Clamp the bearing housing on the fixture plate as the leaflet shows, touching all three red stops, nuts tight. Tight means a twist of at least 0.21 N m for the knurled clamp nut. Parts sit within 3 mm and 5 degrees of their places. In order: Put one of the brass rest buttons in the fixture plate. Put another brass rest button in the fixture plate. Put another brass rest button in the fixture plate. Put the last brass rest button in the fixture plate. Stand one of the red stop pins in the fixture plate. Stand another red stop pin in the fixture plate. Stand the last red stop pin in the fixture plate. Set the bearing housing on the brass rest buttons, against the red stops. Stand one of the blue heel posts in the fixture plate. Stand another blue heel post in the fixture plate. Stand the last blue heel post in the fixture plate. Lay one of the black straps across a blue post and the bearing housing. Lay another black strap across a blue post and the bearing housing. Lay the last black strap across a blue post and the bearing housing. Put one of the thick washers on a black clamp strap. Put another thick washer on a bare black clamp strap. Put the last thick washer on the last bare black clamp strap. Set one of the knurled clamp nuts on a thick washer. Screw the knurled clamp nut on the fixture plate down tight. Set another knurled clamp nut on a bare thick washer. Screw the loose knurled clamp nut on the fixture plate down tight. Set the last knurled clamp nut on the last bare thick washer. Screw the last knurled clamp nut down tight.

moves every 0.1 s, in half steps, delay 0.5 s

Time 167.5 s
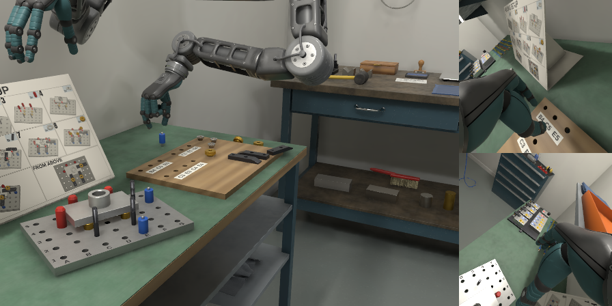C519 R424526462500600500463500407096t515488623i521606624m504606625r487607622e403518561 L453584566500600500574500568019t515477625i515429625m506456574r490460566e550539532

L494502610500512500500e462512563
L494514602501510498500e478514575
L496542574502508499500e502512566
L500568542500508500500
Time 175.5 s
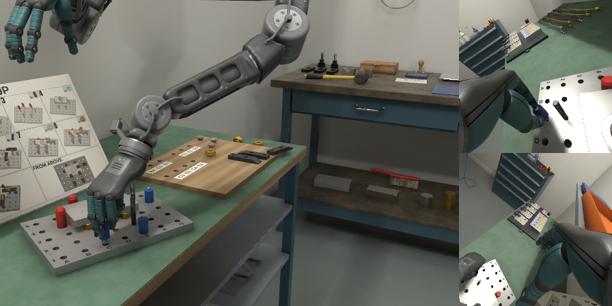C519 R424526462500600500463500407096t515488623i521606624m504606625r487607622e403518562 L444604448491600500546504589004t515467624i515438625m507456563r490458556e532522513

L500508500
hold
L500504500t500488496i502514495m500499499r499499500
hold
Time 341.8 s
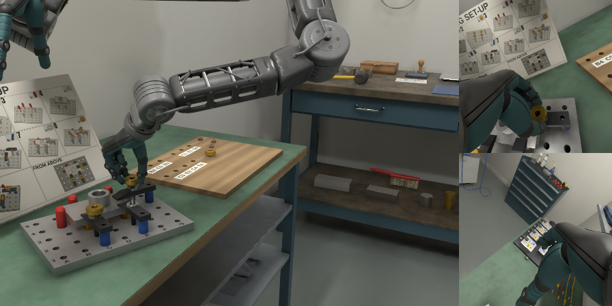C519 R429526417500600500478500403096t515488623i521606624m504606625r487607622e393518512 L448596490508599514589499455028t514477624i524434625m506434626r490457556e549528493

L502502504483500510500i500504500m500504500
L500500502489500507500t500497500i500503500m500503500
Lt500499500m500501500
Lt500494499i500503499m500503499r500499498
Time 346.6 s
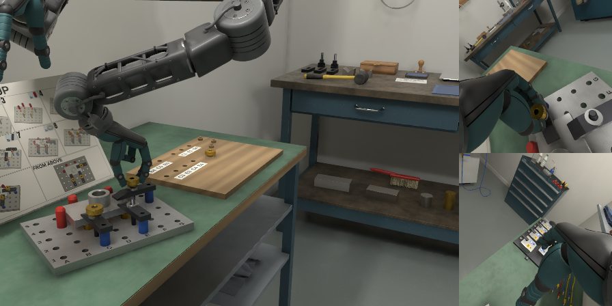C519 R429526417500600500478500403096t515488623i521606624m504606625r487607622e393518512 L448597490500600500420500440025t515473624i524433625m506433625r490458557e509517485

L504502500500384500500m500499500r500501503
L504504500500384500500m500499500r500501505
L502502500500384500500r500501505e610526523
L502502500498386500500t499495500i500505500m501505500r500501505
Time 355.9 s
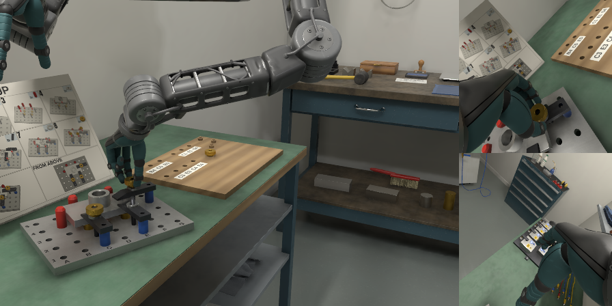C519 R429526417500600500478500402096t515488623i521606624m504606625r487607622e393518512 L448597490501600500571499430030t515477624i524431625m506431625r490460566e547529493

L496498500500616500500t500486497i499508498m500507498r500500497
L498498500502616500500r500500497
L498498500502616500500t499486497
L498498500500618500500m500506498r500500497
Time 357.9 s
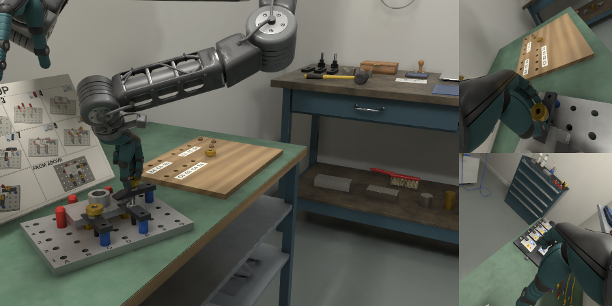C519 R429526417500600500478500402096t515488623i521606624m504606625r487607622e393518512 L448597490500600500496500400035t516478624i524427626m507428625r490459560e525523486

Lt501491498i499505499m499504499r500500498
Lt502486496i499506498m499506498r500500497
hold
Lt502485496i499508498m500505498r500500497
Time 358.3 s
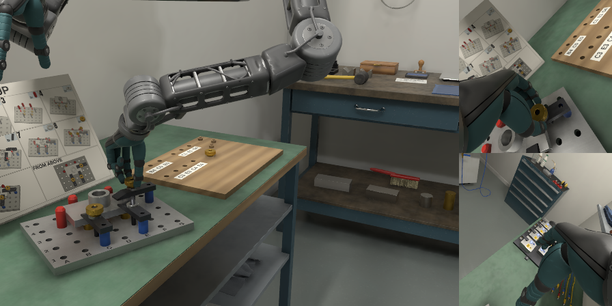C519 R429526417500600500478500402096t515488623i521606624m504606625r487607622e393518512 L448597490501600500572499430030t515476625i524431626m507430626r490460566e547528492

Lm500505498r500500497
L496500500500510500500t502484496m500506498
L496500500500548500500r500500497
L496500500500590500500t501485497m500504499
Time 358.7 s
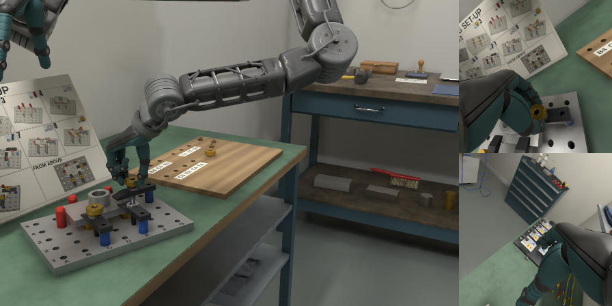C519 R429526417500600500478500403096t515488623i521606624m504606625r487607622e393518512 L448597490500600500589500455025t515474624i524433626m506434625r490460564e554530496

L496498500500612500500t500487497i499506498r500499497
L498498502502616500500t499488497m500502499
L498498502502616500500t498491498i499505499r500499498
L498498502502618500500t498493498i499504499m500501499r500499498
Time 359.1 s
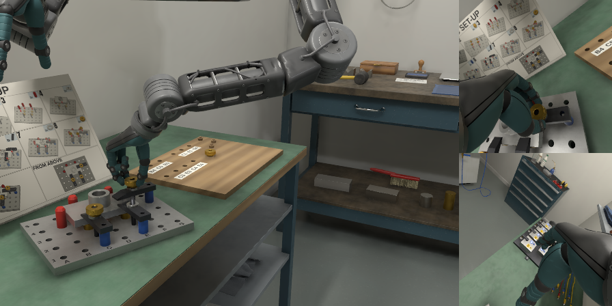C519 R429526417500600500478500403096t515488623i521606624m504606625r487607622e393518512 L448597490500600500586500449024t515474624i524434625m506435624r490460561e553530496

L498498500500618500500m500501500r500499499
L496498500500616498500r500499500
L498496500500616498500t498491498i499506498m500503499e411464497
L498496500500610498500t499492499i499506499
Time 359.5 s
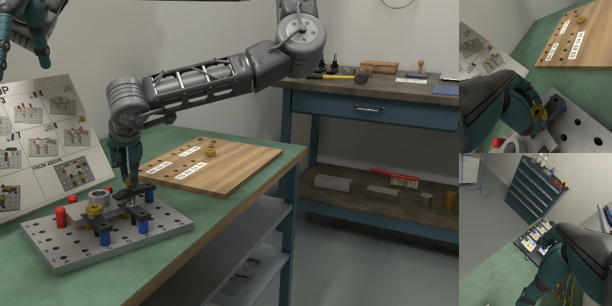C519 R429526417500600500478500403096t515488623i521606624m504606625r487607622e393518512 L448597490500600500526500403024t516474624i524434625m506435625r490459558e537525488

L498498498500570498500t500498500i500502500m500501500
L498498498500518498500t500502500i500499500m500499500
L500498498500456500500t500504500i500497500m500497500
L500500500498412500500t500506500i500496500m500496500
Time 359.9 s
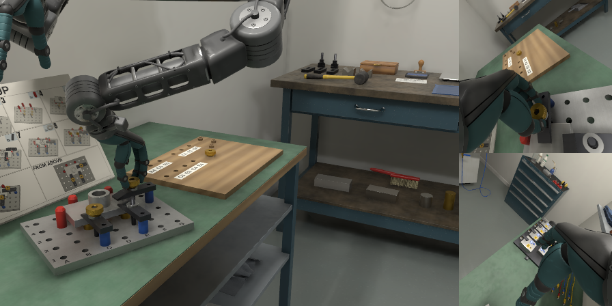C519 R429526417500600500478500403096t515488623i521606624m504606625r487607622e393518512 L448597490499600500446500416025t516473624i524432625m506434625r490457556e516520485

L502500500500390500500t500504500
L502502500500386500500m500498500r500501501e588528497
L504502498500384500500t499501500i499500500m500498500r500502504
L502502500500384500500r500502506
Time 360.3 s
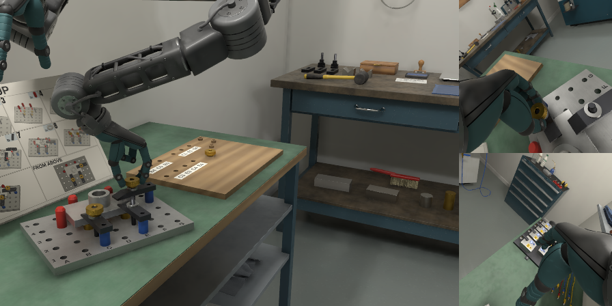C519 R429526417500600500478500403096t515488623i521606624m504606625r487607622e393518512 L448597490500600500420500440027t516474624i525430626m506432625r490457557e506516485

L502502502500386502500i499500499r500502506
L502502502498386502500t499495500i500507499m500505500r500501506
L502502500498386500500r500500504
L500500500498392502500t500495500i500505500
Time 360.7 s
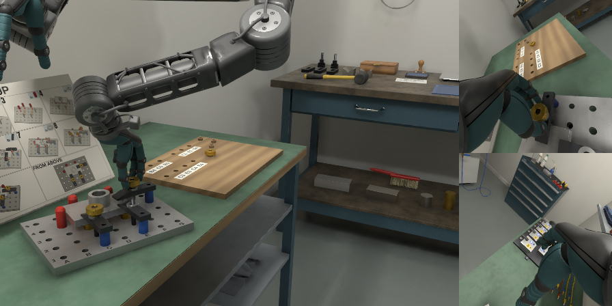C519 R429526417500600500478500403096t515488623i521606624m504606625r487607622e393518512 L448597490500600500486500401035t516478624i525427626m506429625r490458557e520521485

L500500502498434502500t501497499i499500500e552506528
L500500502500484502500t502491498i499502499m500503499r500500498
L496500500500544500500t502485496i499505498m500505497r500500497
L496500500500590500500t501490498i500504499m500503498
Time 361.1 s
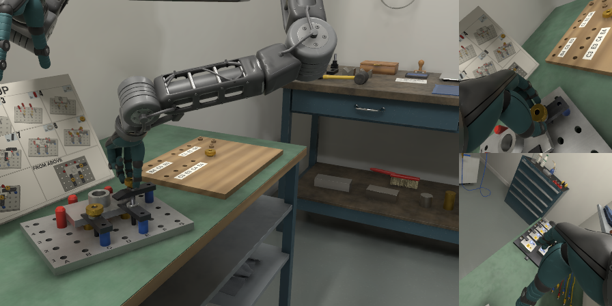C519 R429526417500600500478500402096t515488623i521606624m504606625r487607622e393518512 L448597490500600500564500423031t515477624i524431625m506430625r490460565e542527490

L496498502500612500500t500489498m500503499r500500497
L496498502502618500500t500488497i499505499m500504499r500500497
L496498502502618500500t500487497i499506499
L496498502502618500500t499487496r500500497
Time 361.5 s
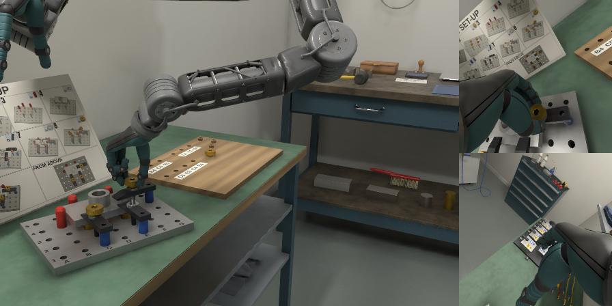C519 R429526417500600500478500403096t515488623i521606624m504606625r487607622e393518512 L448597490500600500582500443025t516474624i523433625m506434625r490460565e551528494

L496496502502618500500t499486496i499508498m500506498
L496496502500618500500r500499497
L498496502500618500500i499509498e413466497
L498496500500610498500t499490498i499507499m500505499
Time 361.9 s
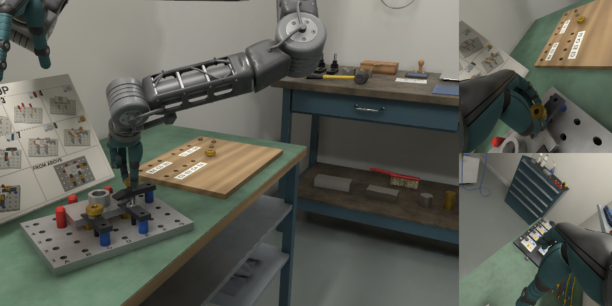C519 R429526417500600500478500403096t515488623i521606624m504606625r487607622e393518512 L448598490500600500516500401025t516473624i524432625m506434624r490460561e531524486

L498496500500570498500t500496500i500502500m500501500r500501501e460488505
L498496500500520498500t500501500i500499500m500499500
L500498500500458500500t500503500i500497500m500497500
L498500500500412500500t500504499i500496499m500496499
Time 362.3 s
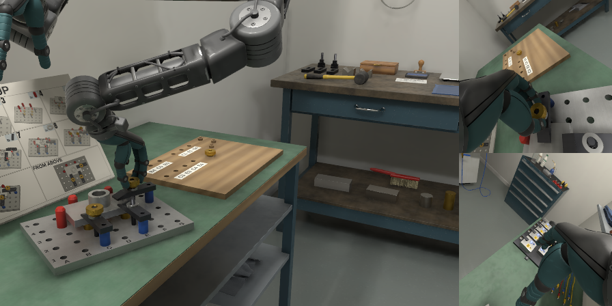C519 R429526417500600500478500403096t515488623i521606624m504606625r487607622e393518512 L448598490499600500446500416024t516472624i524432625m506434625r490459558e516520485

L502502500500390500500
L502502500500386500500t500503500m500498500r500500501
L502502500500386500500t499502500r500500504e599530506
L502502500500386500500m500499501r500500505
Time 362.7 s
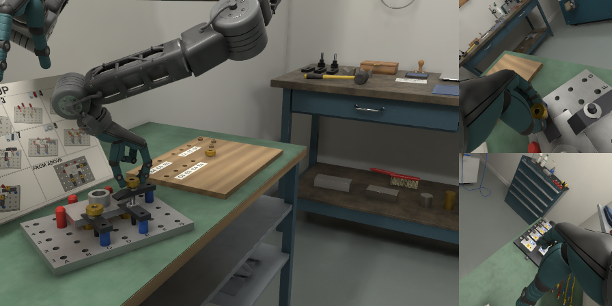C519 R429526417500600500478500402096t515488623i521606624m504606625r487607622e393518512 L448597490500600500420500440027t516474624i524431626m506432625r490460559e507516486

L502500500498386500500t499501500r500500505
L502500500498384500500t499496500i500503500m500504500r500500504
L502502500498384502500i500503501
L502502502498394502500i500503501m500505500
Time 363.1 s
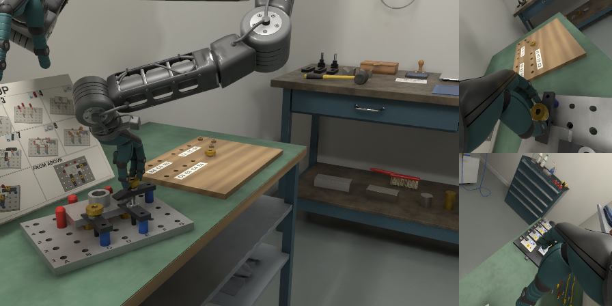C519 R429526417500600500478500402096t515488623i521606624m504606625r487607622e393518512 L448597490500600500486500401034t516477624i524427625m506429625r490460559e520522486

L500500504500432502500t500497500i500504500
L498500502500474502500t501498500i499501500m500501500
L496500500t501492499i499503499m500503499r500499498
Lt502487497i499504499m500505498r500500497
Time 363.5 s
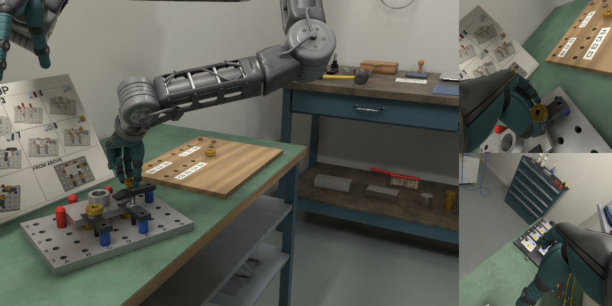C519 R429526417500600500478500402096t515488623i521606624m504606625r487607622e393518512 L448597490501600500564499423032t515477624i524429625m506430625r490460565e542528491

hold
L498500502500502500500t501486496i500505498m500504498r500500497
L498500502500512500500m500504498r500500497
L498500502500550500500
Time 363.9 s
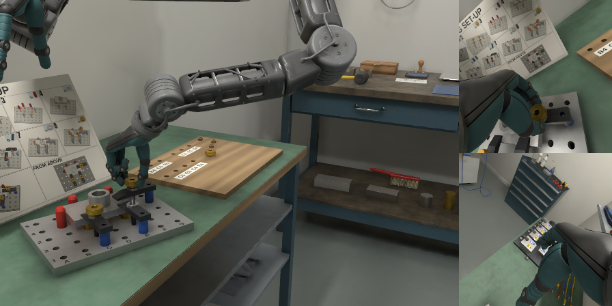C519 R429526417500600500478500403096t515488623i521606624m504606625r487607622e393518512 L448597490500600500589500455028t515476624i524432625m506433625r490460566e554531498

L496500502500590500500i499505499r500500497
L496498502502612500500t501490498i499504500m500504499
L496498502502616500500t501492498m500503499r500499497
L498498502502616500500t501490498i499505499
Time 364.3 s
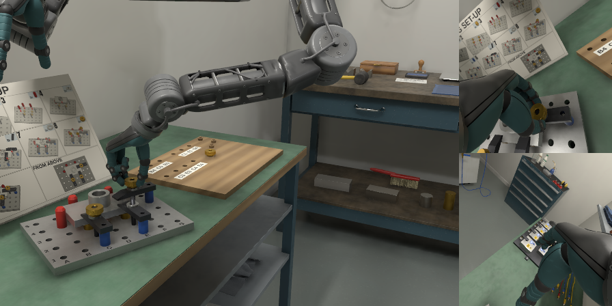C519 R429526417500600500478500403096t515488623i521606624m504606625r487607622e393518512 L448597490500600500589500454025t515474624i524433625m506434624r490460562e554531498

L498498502500616500500t500488497m500504499r500499498
L498498502500616498500t500487497i499506499r500499499e395464485
L500498500500616498500t500486496i500508498m500506498r500499499
L500498500500616498500r500499499
